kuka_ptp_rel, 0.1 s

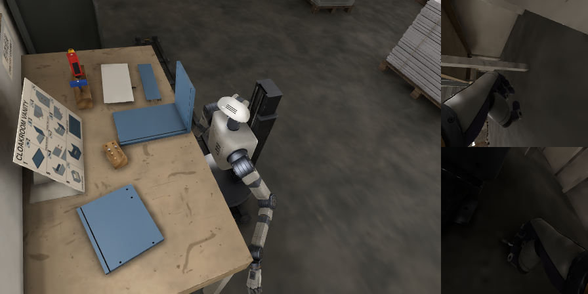R joints -11 29 -28 69 -100 39 83, 266 -221 1, 0 0 -100, 28 96 0, 0, tips 18 36 104, 19 55 106, 6 45 64, -10 41 58, -21 41 52. L joints -35 20 55 96 6 -43 -6, 137 751 282, -32 52 -79, -80 -60 -7, 8, tips 18 -30 106, 18 -64 108, 6 -43 74, -10 -40 66, -22 -39 60. Torso joints 223. Base. Camera 702 872 1888, -37 -53 -76, -90 39 16

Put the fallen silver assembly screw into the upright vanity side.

R: GRIP(0.3)
R: SET_thumb({thumb_x -0.5, thumb_y 1.3, thumb_z 1.1})
R: SET_middle({middle_x 0.0, middle_y -0.5, middle_z 5.0})
R: SET_ring({ring_x -0.1, ring_y -0.8, ring_z 4.3})
R: SET_little({little_x -0.2, little_y -1.0, little_z 3.6})
L: GRIP(8.5)
